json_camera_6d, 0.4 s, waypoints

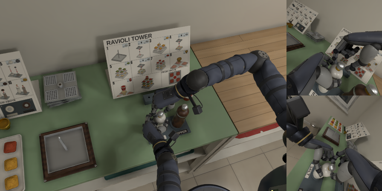R 70 70 937, -7 52 85, -99 8 -14, 15, tips 7 24 124, 24 66 125, 7 43 71, -10 40 64, -21 40 58. L 65 94 973, 37 -43 82, 89 42 -18, 31, tips 15 -14 124, 15 -75 125, 7 -45 63, -10 -43 56, -22 -42 51. Base. Camera 1015, 7 -52 -85
{"right": {"position": [0.070, 0.070, 0.937], "rotation": [0.143, 0.850, -0.508, -0.987, 0.085, -0.136], "gripper": 0.015, "thumb": [0.007, 0.024, 0.124], "index": [0.024, 0.066, 0.125], "middle": [0.007, 0.043, 0.071], "ring": [-0.010, 0.040, 0.064], "little": [-0.021, 0.040, 0.058]}, "left": {"position": [0.065, 0.094, 0.973], "rotation": [0.266, -0.800, -0.537, 0.892, 0.416, -0.178], "gripper": 0.031, "thumb": [0.015, -0.014, 0.124], "index": [0.015, -0.075, 0.125], "middle": [0.007, -0.045, 0.063], "ring": [-0.010, -0.043, 0.056], "little": [-0.022, -0.042, 0.051]}, "base": [0.000, 0.000, 0.000]}

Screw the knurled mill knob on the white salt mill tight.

{"right": {"position": [0.070, 0.070, 0.937], "rotation": [0.142, 0.850, -0.507, -0.987, 0.084, -0.136], "gripper": 0.000, "thumb": [0.007, 0.041, 0.123], "index": [0.025, 0.049, 0.122], "middle": [0.007, 0.043, 0.071], "ring": [-0.010, 0.040, 0.064], "little": [-0.021, 0.040, 0.058]}, "left": {"position": [0.065, 0.094, 0.973], "rotation": [0.266, -0.801, -0.537, 0.892, 0.416, -0.179], "gripper": 0.016, "thumb": [0.016, -0.032, 0.121], "index": [0.017, -0.057, 0.121], "middle": [0.007, -0.045, 0.062], "ring": [-0.011, -0.042, 0.056], "little": [-0.021, -0.041, 0.052]}, "base": [0.000, 0.000, 0.000]}
